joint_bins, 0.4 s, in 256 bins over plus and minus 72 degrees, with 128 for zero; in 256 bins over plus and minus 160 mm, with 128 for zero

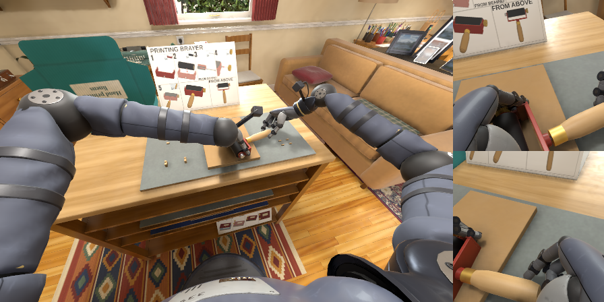R joints 64 57 -59 85 105 -67 21, 553 -241 54, -36 56 -75, 93 27 -25, 17, tips 15 24 124, 16 69 126, 6 44 66, -9 40 59, -21 39 53. L joints 99 8 -106 102 47 -67 132, 525 -122 52, 12 -46 -88, -97 -24 -1, 96, tips 17 23 118, 23 -105 124, 6 -100 127, -12 -110 120, -27 -100 104. Torso joints 612. Head -8 49. Camera 115 -12 464, 66 -9 -75, -14 -99 0

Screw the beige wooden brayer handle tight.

113 139 134 141 138 159 104 49 128 128 128 128 128 128 128 128 134 128 128 130 128 127 131 128 128 128 128 128 128 128 253 128 128 128 128 128 128 128 128 128 129 128 128 127 128 128 128 128 128
